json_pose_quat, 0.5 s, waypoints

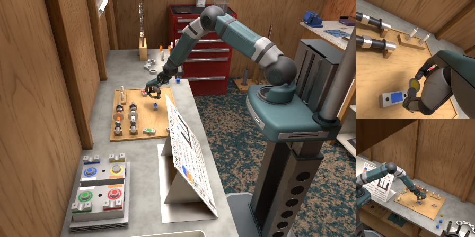R 543 -424 69, 0 0 -100, 74 -67 0, 13, tips 18 27 107, 17 65 108, 6 44 63. Base. Camera 533 872 846, -8 -81 -58, -100 9 2
{"arm": {"position": [0.543, -0.424, 0.069], "rotation": [0.003, 0.915, 0.403, 0.000], "gripper": 0.013, "thumb": [0.018, 0.027, 0.107], "index": [0.017, 0.065, 0.108], "middle": [0.006, 0.044, 0.063]}, "base": [0.000, 0.000, 0.000]}

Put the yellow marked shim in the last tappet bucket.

{"arm": {"position": [0.609, -0.259, 0.138], "rotation": [-0.001, 0.852, 0.524, 0.003], "gripper": 0.000, "thumb": [0.017, 0.031, 0.105], "index": [0.019, 0.060, 0.106]}}
